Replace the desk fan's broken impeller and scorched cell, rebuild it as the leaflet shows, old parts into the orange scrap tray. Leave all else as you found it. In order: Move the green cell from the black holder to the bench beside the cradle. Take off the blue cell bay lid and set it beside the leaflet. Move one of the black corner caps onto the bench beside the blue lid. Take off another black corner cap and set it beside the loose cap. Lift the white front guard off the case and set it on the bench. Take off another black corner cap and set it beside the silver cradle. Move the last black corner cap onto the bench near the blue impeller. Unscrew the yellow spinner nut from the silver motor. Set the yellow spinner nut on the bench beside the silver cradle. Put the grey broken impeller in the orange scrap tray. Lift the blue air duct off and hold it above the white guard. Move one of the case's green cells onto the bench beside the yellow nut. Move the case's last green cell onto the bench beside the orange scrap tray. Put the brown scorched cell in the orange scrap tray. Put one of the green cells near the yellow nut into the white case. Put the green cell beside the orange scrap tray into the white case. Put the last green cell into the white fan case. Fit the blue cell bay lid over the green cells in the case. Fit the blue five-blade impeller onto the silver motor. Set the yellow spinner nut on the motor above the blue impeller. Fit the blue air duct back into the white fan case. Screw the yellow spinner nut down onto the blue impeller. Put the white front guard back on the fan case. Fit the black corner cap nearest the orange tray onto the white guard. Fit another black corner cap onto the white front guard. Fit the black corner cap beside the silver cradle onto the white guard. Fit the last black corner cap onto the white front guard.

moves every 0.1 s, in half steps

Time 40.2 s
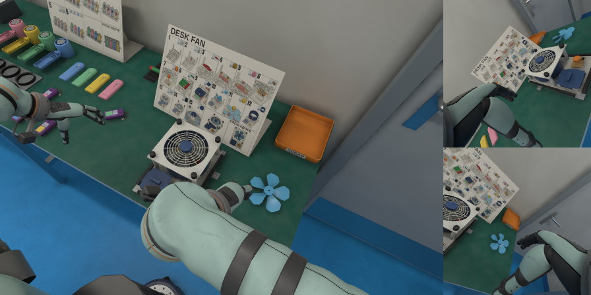C556 R508615292500600500572500569081t513490603i518589604m503590605e548559228 L417634350500600500428500431081t513510603i518411604m503411605e338608298

R501498496 L500496498
B500504499
B499514497
R496496501 B498527495
B497540492
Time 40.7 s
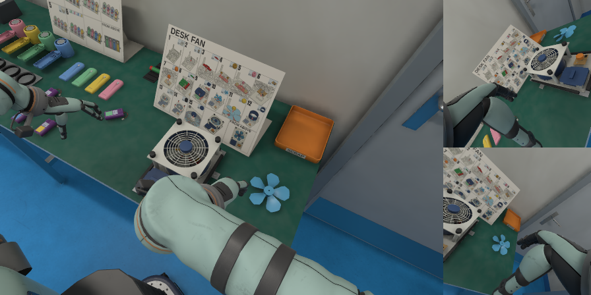C556 R504615296499600500573500568081t513490603i518589604m503590605e543559232 L414633355499600500427500432081t513510603i518411604m503411605e335608303

L487504506 B496550490
B496557489
B496560488
B496559487
B496555488
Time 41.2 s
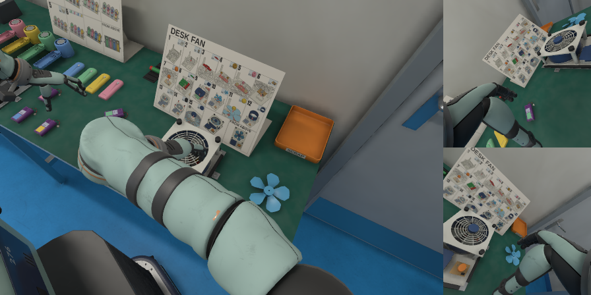C556 R483615316500600499576500565081t513490603i518589604m503590605e522558248 L395634379500600499424500435081t513510603i518411604m503411605e316608329

B496549490
B497540492
B498527495
B499513498
R508498489
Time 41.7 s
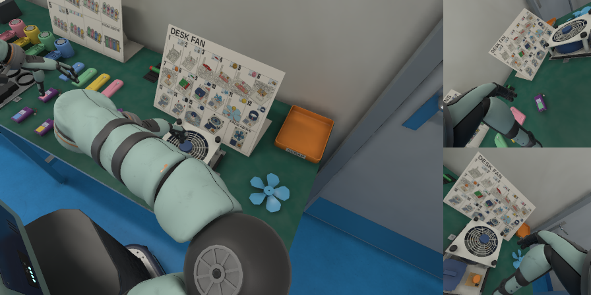C556 R473615326500600499577500563081t513490603i518589604m503590605e509559257 L387634390500600500423500437081t513510603i518411604m503411605e305608344

hold
hold
hold
hold
hold
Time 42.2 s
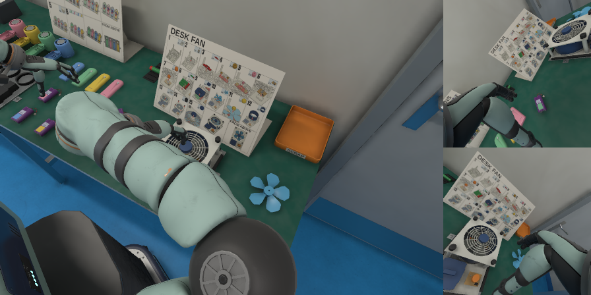C556 R473615325500600499577500563081t513490603i518589604m503590605e509558258 L387634390500600500423500437081t513510603i518411604m503411605e305608344

hold
hold
hold
L504498501
L511500508503498496500
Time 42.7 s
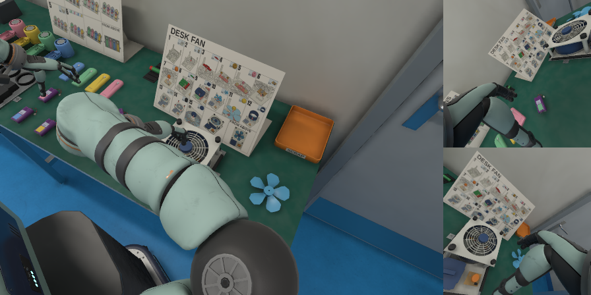C556 R474615325500600500577500563081t513490603i518589604m503590605e509559258 L388634390500600500423500437081t513510603i518411604m503411605e305608345

L525502512505496495500
L540504516505496493500
L553506522508498489500
L563504525512498486500
L573504527514498484500e534490545
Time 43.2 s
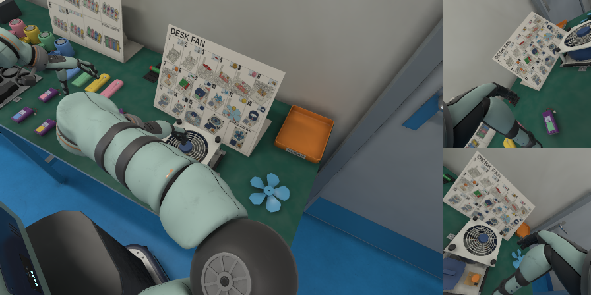C556 R474615325500600500577500563081t513490603i518589604m503590605e509558258 L400636396508599506425510435081t513510603i518411604m503410605e311608353

L583502526517500482500e537480550
Re500502502 L588498523521504481500e543478553
Re500504502 L592496519523510479500e547476551
L593492513525516479500e549464550
L588490505527522482500e552456546
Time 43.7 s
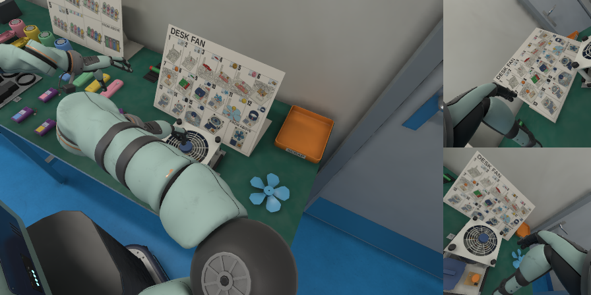C556 R474615325500600500577500563081t513490603i518589604m503590605e509559258 L428636403527593525424537446081t513510603i518411604m503410605e323600367

L579488495529530484500e551448538
L566488487528540488500e543440526
L553492479531554492500e536446517
L542490472536568499500e531458512
L528492460542582506500
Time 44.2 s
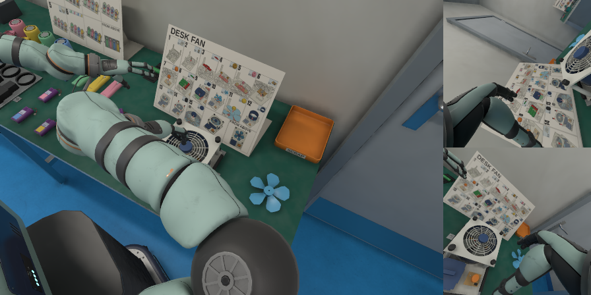C556 R474615325500600500577500563081t513490603i518589604m503590605e509558258 L444634399548582532413550502081t513510603i518411604m503410605e335585374

L513498449543588508500
L502506446545592510500
L488516446546592515500
L473526452544592518500e522510515
L457532463539590524500e524506516
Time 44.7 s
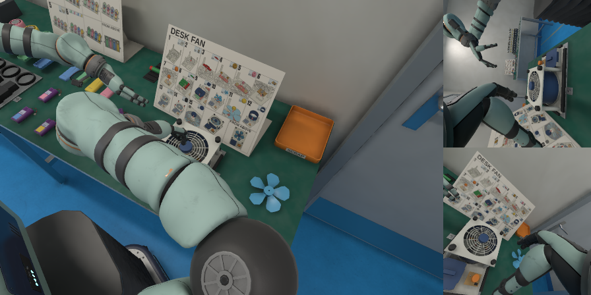C556 R474615325500600500577500563081t513490603i518589604m503590605e509558258 L442639386561577518448521583081t513510603i518411604m503410605e339584377

L443534476536584527500e528504516
L435530487530578531500e528502516
L428524498525572536500e526496514
L424516509519564537500e530496514
L427504518515554538500e527496512
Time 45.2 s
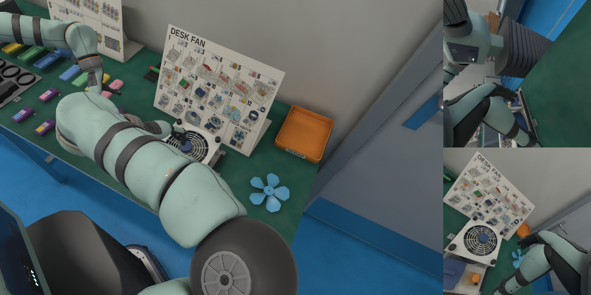C556 R474615325500600500577500563081t513490603i518589604m503590605e509558258 L424646385546589504506493600081t513510603i518411604m503410605e345583379

L432494521510546540500e529494512
L438486521507536537500e527490510
L445480520505528535500e523488507
L451476517503522533500e523490507
L460474514502516529500e519494507
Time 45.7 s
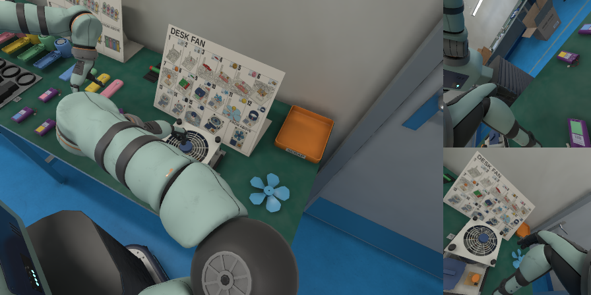C556 R474615325500600500577500563081t513490603i518589604m503590605e509558258 L406643392513599500540495591081t513510603i518411604m503410605e350579381

L470476512501512522500e516492504
L477478509501508518500
L483482504502504514500
L490488501501502510500
L496492499
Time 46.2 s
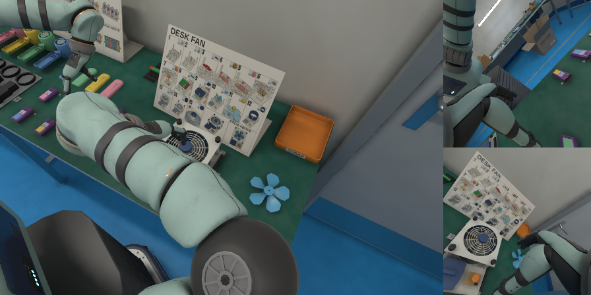C556 R474615325500600500577500563081t513490603i518589604m503590605e509558258 L401639394501600500545500589081t513510603i518411604m503410605e352578381

hold
hold
hold
hold
L499494494
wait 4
Li499500500m500510501
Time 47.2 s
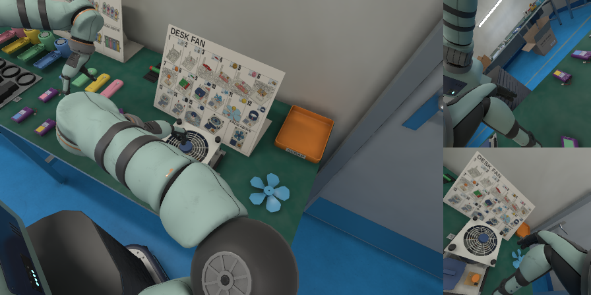C556 R474615325500600500577500563081t513490603i518589604m503590605e509558258 L400639394500600500545500589081t513510603i518411604m503410605e352578381

Li497500500m500537490
Li496500500m501550470
Li496500500m502538462
Lm502518470
hold
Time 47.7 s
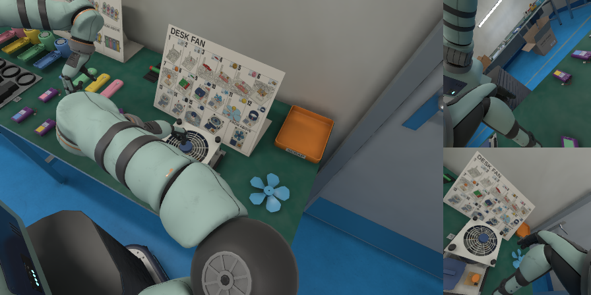C556 R474615325500600500577500563081t513490603i518589604m503590605e509558258 L400639394500600500545500589061t513510603i513412604m505462570e352578381

Lm500502494
Lm500500495
R512502490t500505501i500495501m500495500 L505502509t500495501i500505501
R540510475500502500500t500510501i500490501m500489500 L519512535t500490501i500511501m500500498
R566518463t500511501i500487501m500488500 L532524557500502500500t500488501i500512501
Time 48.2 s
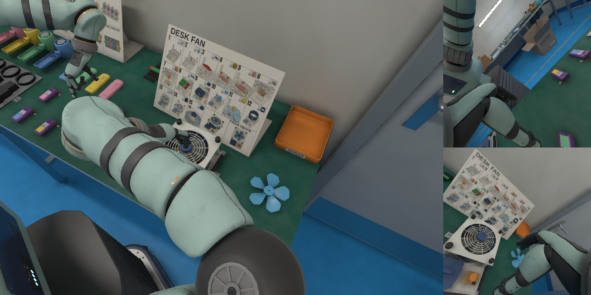C556 R478616323500600500578500563078t513494604i518584605m503585605e511559255 L402640398500600500545500589053t513506604i513418606m505463562e355579383

R579522455500502500500t500513500i500488500m500488500 L542532573t500487500i500509499
R584522451500504500500t500511500i500489500m500488500 L542532575502504500500t500488500i500508499
R584522451500504500500t500511500i500490500m500489500 L532526561t500488500i500510500
R582522451500504500500t500511500m500496500 L521514539t500487500i500512500
R582522451500504498500t500501500i500499500m500499500 L508504517t500489500i500511500
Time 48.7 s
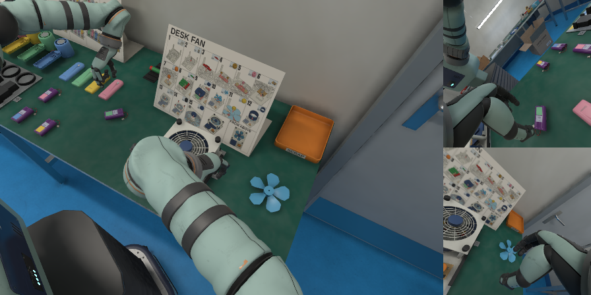C556 R500623311499600500579501561044t513511605i518567606m503568605e521566233 L412648415499600499547501588026t513488605i513435606m505463562e374585388

R582522451500504498500t500502500i500497500m500498500 Lt500497499i500504499
R582522451500504500500t501518496i500486497m500491498 Lt501483496i502518495m500500498
R584524451t500501500i500499500m500498500 Lt500499500i500502500m500500501
R586524452500504500500 Lt500493499i500507499m500500499
R585524454m500503501 Lt499505502i499493502m500500501
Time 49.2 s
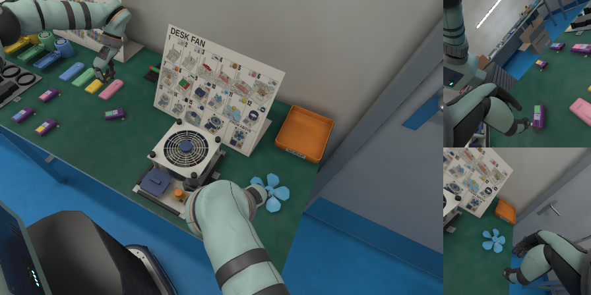C556 R524630297499600500581501558034t513517604i518563605m503565605e524572212 L412648416500600500547500588010t513477603i513446604m505463562e375585388

R583524453500504498500
R581522453
R580522453500504498500
R571520458
R553514467500502500500
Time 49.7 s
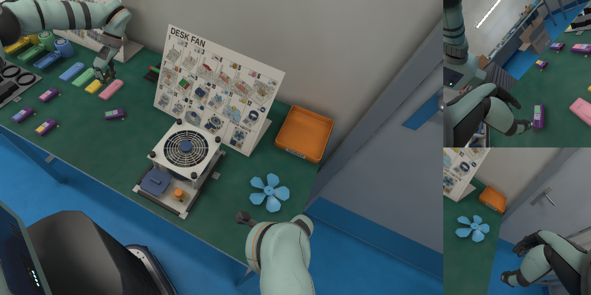C556 R546637285500600500583500556040t513513605i518565606m503566605e522577198 L412648416500600500547500588015t512480605i513442605m505463562e375585388

R533508481
R514502490
R503498496
hold
hold
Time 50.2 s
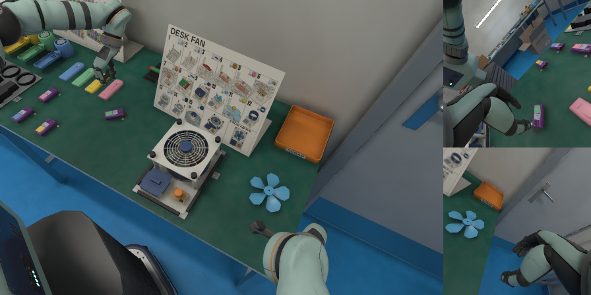C556 R550639283500600500583500555040t513513605i518565606m503566605e522578197 L412648416500600500547500588015t512480605i513442605m505463562e375585388

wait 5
R496494497
hold
hold
hold
L498496498
R498496498
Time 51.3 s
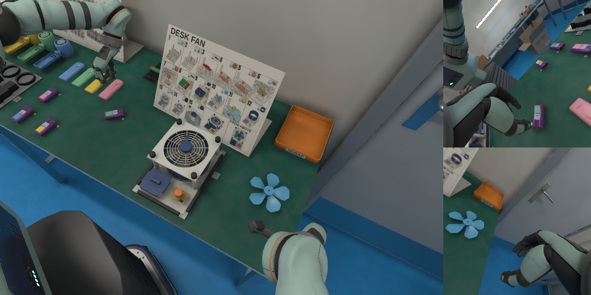C556 R550638283500600500583500555040t513513605i518565606m503566605e521578197 L412648416500600500547500588015t512480605i513442605m505463562e375585388

R498494498e502510500 L498496498e502502500
Re502516500 L498494498e502504500
Re502520498 Le497512504
Re502520498 Le495514503
R498494498e504528499 Le495520503
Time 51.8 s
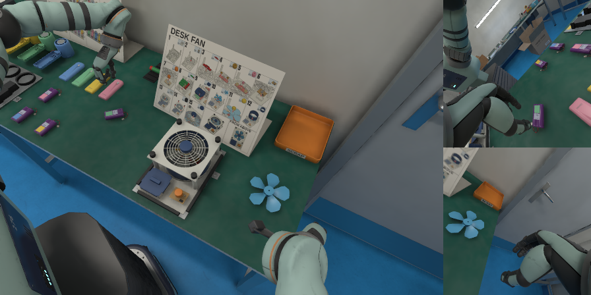C556 R550638283500600500583500555040t513513605i518565606m503566605e522582196 L412648416500600500547500588015t512480605i513442605m505463562e374587388

Re502526498 Le495518503
Re504532499 Le497522504
Re504534501 L498496498500500500500e497522504
Re504534501 Le498524502
Re506542501 Le497530504
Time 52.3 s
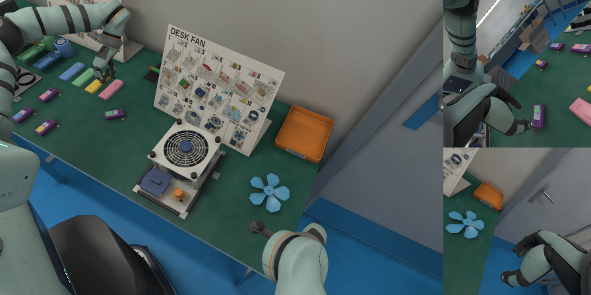C556 R550638283500600500583500555040t513513605i518565606m503566605e522590195 L412648416500600500547500588015t512480605i513442605m505463562e371593389

Re506540503 Le499528504
R498496498e508540503 Le502528502
Re509542505 Le504528503
Re509540507 Le508522501
Re509536509 L500498498e510512499
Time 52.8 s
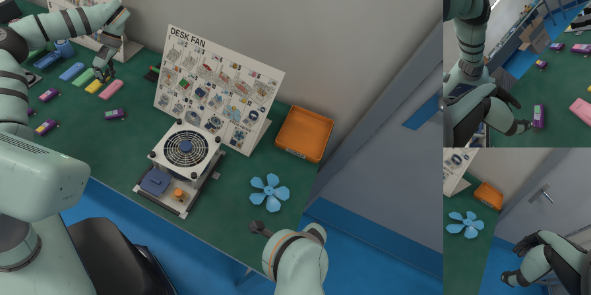C556 R550638283500600500583500555040t513513605i518565606m503566605e524601195 L412648416500600500547500588015t512480605i513442605m505463562e370600389

R500500498e509532507 L500500498e512504498
Re507524507 L498498498e513498496
Le512500498
L498498498
hold
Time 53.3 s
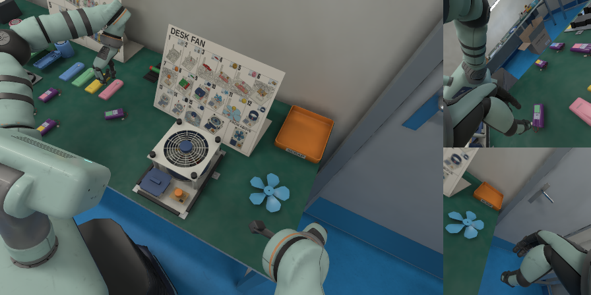C556 R550638283500600500583500555040t513513605i518565606m503566605e525607195 L412648416500600500547500588015t512480605i513442605m505463562e371601388

hold
hold
hold
hold
L511506522499462504500
L522514546499424508500
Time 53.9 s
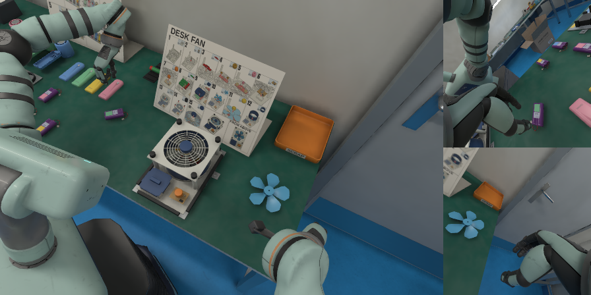C556 R550638282500600500583500555040t513513605i518565606m503566605e525607195 L413649418499600500537501593015t512480605i513442605m505463562e373603389

L526520556497408510500
L528520557497404510500
L528518557499404510500
L526518556499402510500
L528518557499402510500
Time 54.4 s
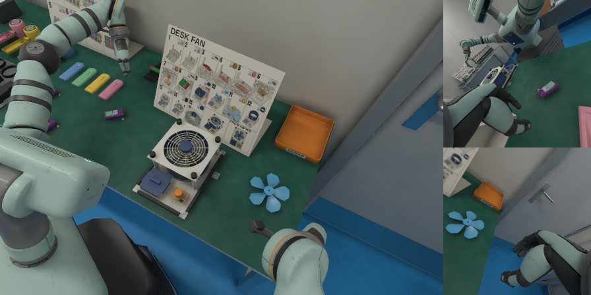C556 R550638283500600500583500555040t513513605i518565606m503566605e525607195 L420654432492599493459503591015t512480605i513442605m505463562e382614395

L528520559499402510500
L526520558495402505500
L526518558494402501500
L526518558492402499500e482512499
R498498498 L526518558492400497500
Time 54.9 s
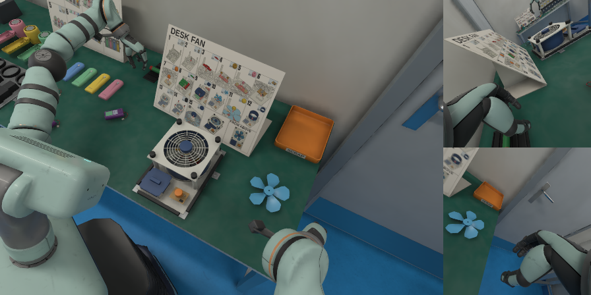C556 R550638283500600500583500555040t513513605i518565606m503566605e525607195 L429661449499598479401501513015t512480605i513442605m505463562e381621396

L524516558493400495500
L524516556493402495500
L525518554493402495500
L523520550493408495500
L517526535495434495500
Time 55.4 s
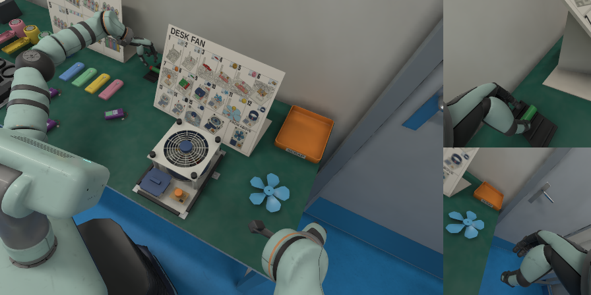C556 R550638283500600500583500555040t513513605i518565606m503566605e525607195 L437667465521595479429500430015t512480605i513442605m505463562e374621395

L511532520498462498500
L505522509500482500500
L500506502
hold
hold
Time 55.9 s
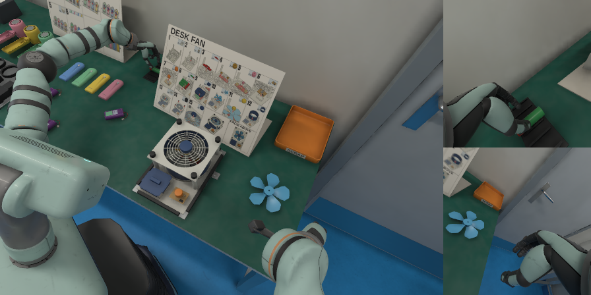C556 R550638283500600500583500555040t513513605i518565606m503566605e525607195 L438672468526595482442500418015t512480605i513442605m505463562e375622395

hold
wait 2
L501510492
L503522490
L503526492
L501522496
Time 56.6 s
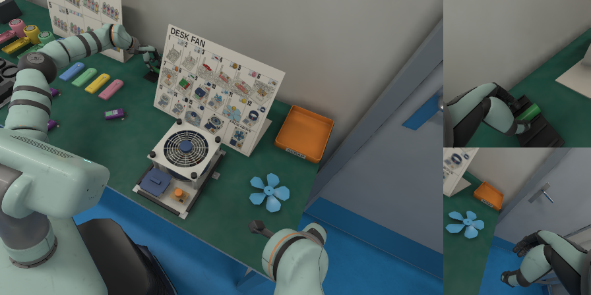C556 R550638283500600500583500555040t513513605i518565606m503566605e525607195 L439677467525595482442500418015t512480605i513442605m505463562e374623395

L499512496
hold
hold
Lt500495500i499502500
Lt500493500i499504500
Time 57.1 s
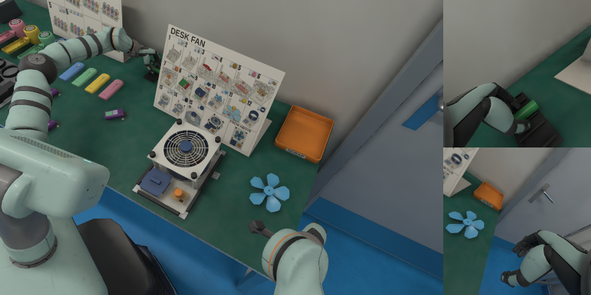C556 R550638283500600500583500555040t513513605i518565606m503566605e525607195 L439679467525595482442500418014t512479605i513442605m505463562e374624395

Lt500493500i500504500
Lt500499499i500505500
Lt500500499i501505500
Li501505500
Lt500496499i500503499
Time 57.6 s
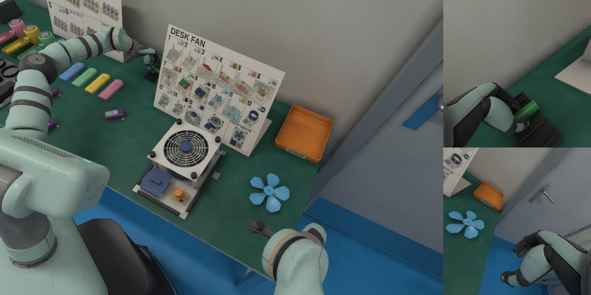C556 R550638283500600500583500555040t513513605i518565606m503566605e525607195 L439679467525595482442500418009t513476604i513447606m505463562e374624395

Lt501489497i501508497m500500498
Lt502483495i502513495m500500497
Lt502483495i503515495
Lm500500497
Lt501487497i502512496m500500497
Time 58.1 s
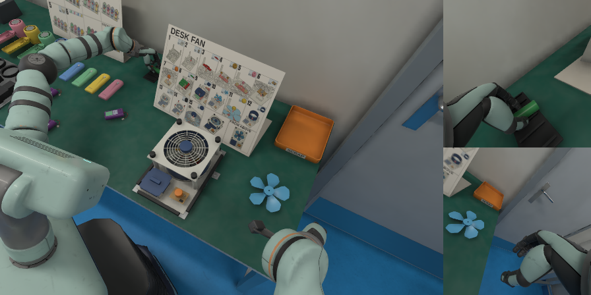C556 R550638283500600500583500555040t513513605i518565606m503566605e525607195 L439679467525595482442500418005t513473604i514448605m505463559e374624395

Lt500493498i500508497
L500498498t500494499i500506498m500500497
hold
Lt501491497i501509497m500500498
Lt501489497i501511497m500500498e504512503
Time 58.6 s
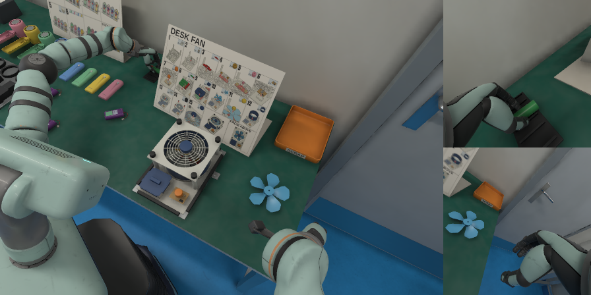C556 R550638283500600500583500555040t513513605i518565606m503566605e525607195 L439678467525595482442500418006t513474604i513447605m505463555e374624395

Lt501488496i502512496e499526504
Lt501487496i502513496m500499498e497532504
Lt501486495i502514495e496536501
Lt501485495i502515495e498536502
Le502534502
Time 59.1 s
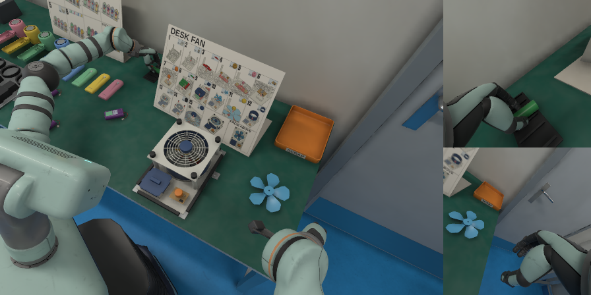C556 R550638283500600500583500555040t513513605i518565606m503566605e525608196 L439678467525595482442500418006t513473604i513448605m505462553e372631396

L500498498e502540500
Le506544501
Le506542499
Le510546499
Lt501490497i502510497e514548500
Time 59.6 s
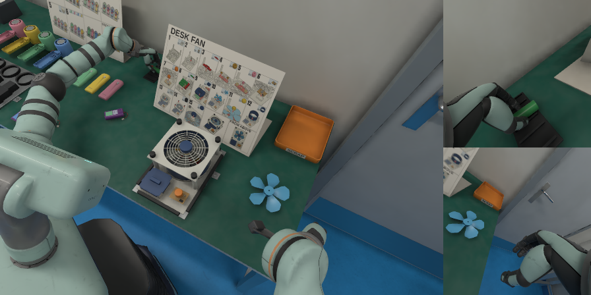C556 R550638283500600500583500555040t513513605i518565606m503566605e525608196 L439678467526595482442500418006t513473604i513448605m505462553e372642396

Lt501489496i502512496e518548499
Lt501487496i502514495e523548497
Lt501485495i502515494e527546496
Le533544495
Le537540495
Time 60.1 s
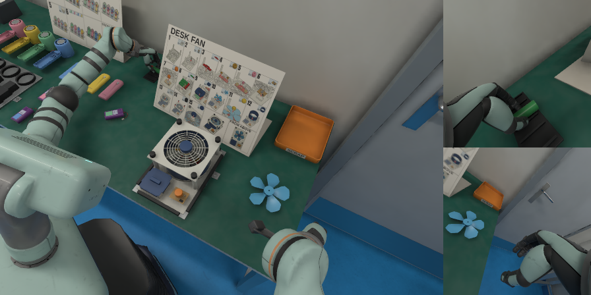C556 R550638283500600500583500555040t513513605i518565606m503566605e525608195 L439678467526595482443500418006t513473604i513448605m505462553e377654395

L500498498502500500500e541538496
L500496498e543534494
L501480496e538514499
L503460496e523490505
L501444490500502500500t501486496i502513496e509476507
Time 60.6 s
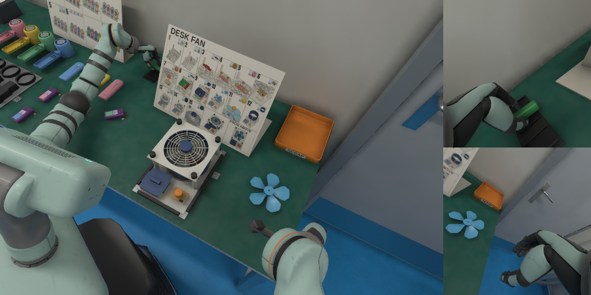C556 R550638283500600500583500555040t513513605i518565606m503566605e525607196 L439675467526595482443500418006t512473604i513448605m505462553e385659394

L501440480500504500500t501491498i501508498
L500448458500508500500t501494498i501506498
L501464434500512500500t501492498i501508498
L502470413500518500500t502490497i502510497
L502470401498520500500t502488496i502511496
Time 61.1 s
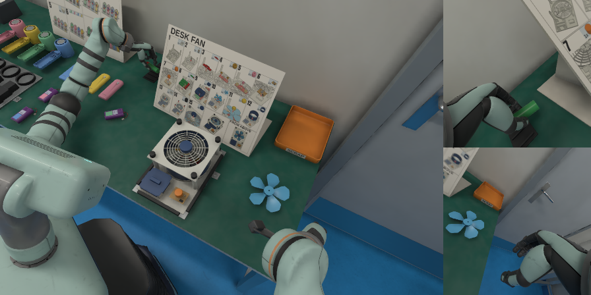C556 R550638283500600500583500555040t513513605i518565606m503566605e525607195 L439664453524595481435501424007t513474604i513447605m505462553e377660393

L503470397498520500500t501487496i502513496
L505470398498522500500t501485495i502514495
L505472396498522500500i502515495
L503472397496522499500t502485495
L503470397496522499500e493508495
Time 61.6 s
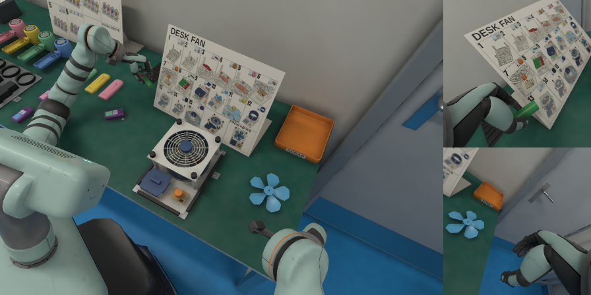C556 R550638283500600500583500555040t513513605i518565606m503566605e525607196 L440656423519595476421501438006t512473604i513448605m505462553e367663390

L503470397498522500500
L505470396498522500500
L505470396498522502500
L503470397496522501500
L502472401496520499500
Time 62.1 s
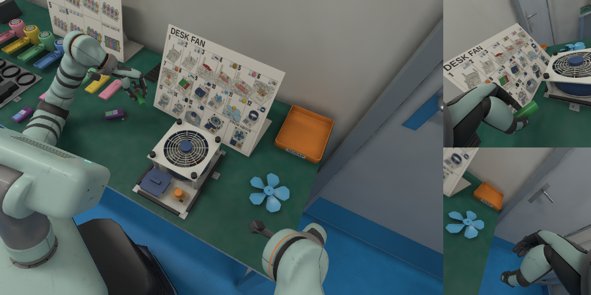C556 R550638283500600500583500555040t513513605i518565606m503566605e525607196 L441648395514595473411500454006t513473604i513448605m505462553e367663389

L502476417498518500500
L501480437498514500500
L501488464498508500500
hold
L498496498t502486496i502513496
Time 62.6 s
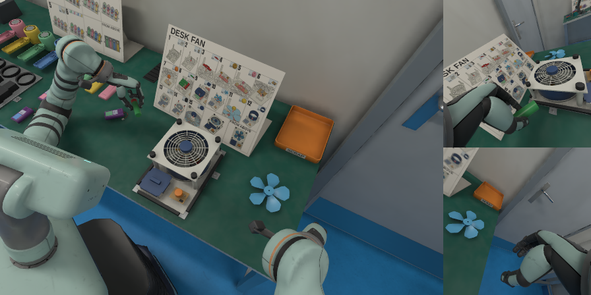C556 R550638283500600500583500555040t513513605i518565606m503566605e525607196 L441646384512595472408500462006t513473604i513448605m505462553e369662391

Lt501491497i501508497
Lt501494498i501506498
hold
hold
hold
R498500498 L500498498
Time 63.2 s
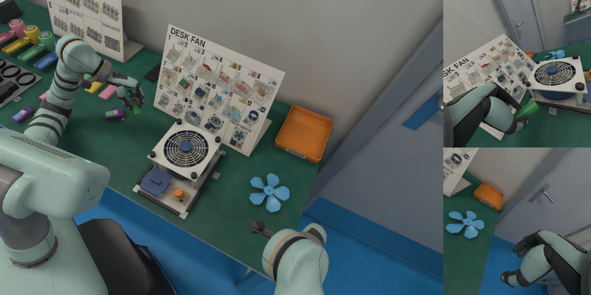C556 R550638283500600500583500555040t513513605i518565606m503566605e525607196 L441646384512595471408500462007t513474604i513447605m505462553e369662391

Re502494502 L500500498e503504494
Re500484502 Le498502488
R498498500e498476502 Le492496483
Re498472502 Le491494480
Re498468502 L498500500500500500500e489492478
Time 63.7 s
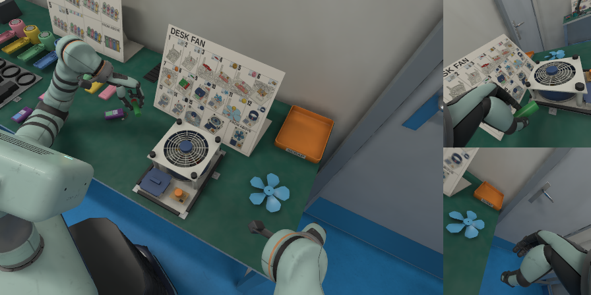C556 R550638283500600500583500555040t513513605i518565606m503566605e524603195 L441646384512595471408500462007t513474604i513447605m505462553e368661387

Re496464501 Lt501492498i501507498e488488474
Re497462504 Le486486472
Re497460504 Lt501491498i501509498e486484470
Re497462504 Lt501489497i502511497e486482470
Re499464506 Lt501488496i502512496e488482470
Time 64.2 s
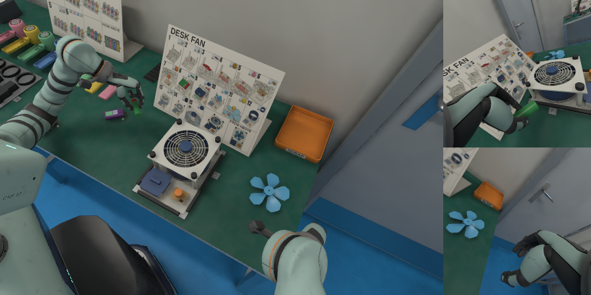C556 R550639283500600500583500555040t513513605i518565606m503566605e523592195 L441646384512595471408500462006t513473604i513447605m505462553e364657380

Re499464506 Lt501486496i502514495e490482470
R500498498e499466506 Lt502485495i503515494e490480472
Re499470506 L498496498e492480475
Re499474506 Le493482477
R498496498e499480506 L498496498t502486496i501513496e495484481
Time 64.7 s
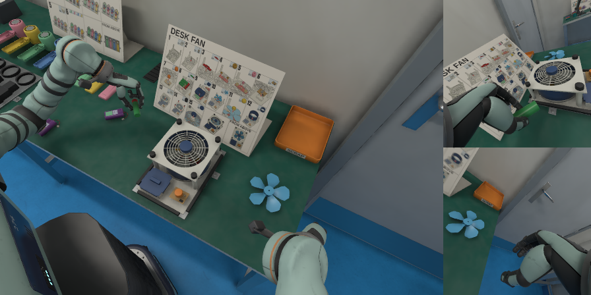C556 R550639283500600500583500555040t513513605i518565606m503566605e522583196 L441646384512595471408500462006t513473604i515448605m505462553e360652372

Re499484506 Lt501491498i499508498e498486486
R498496500 Lt501494498i499505498
R498494500e501492504 L498494500i500506498e501494496
Le500496498
R498494498
